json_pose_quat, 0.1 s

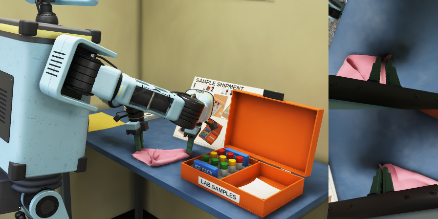R 524 -165 26, -7 12 -99, -85 -53 0, 3. L 402 6 15, 6 -12 -99, 90 43 1, 12. Base. Camera -535 -1215 636, 63 72 -28, 76 -65 2
{"right": {"position": [0.524, -0.165, 0.026], "rotation": [0.036, -0.872, 0.484, 0.062], "gripper": 0.003}, "left": {"position": [0.402, 0.006, 0.015], "rotation": [0.057, 0.533, 0.844, -0.033], "gripper": 0.012}, "base": [0.000, 0.000, 0.000]}

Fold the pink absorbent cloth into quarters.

{"right": {"position": [0.525, -0.165, 0.026]}, "left": {"position": [0.403, 0.007, 0.012], "rotation": [0.056, 0.533, 0.844, -0.032], "gripper": 0.015}}
